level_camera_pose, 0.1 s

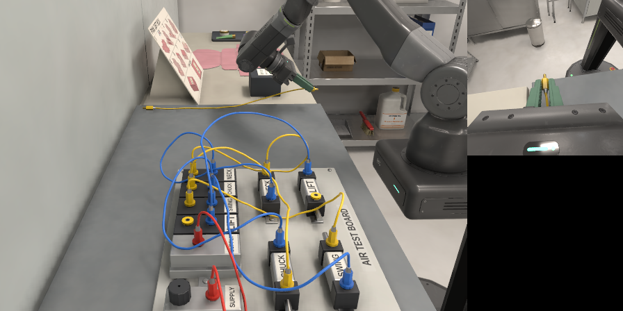R 240 450 1328, 82 58 2, -2 6 -100, 12. Base. Camera 524, 0 47 88, 100 0 0
R560612582582558502498506400012 B500500500

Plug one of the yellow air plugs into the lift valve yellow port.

R560596582580560502490516402000
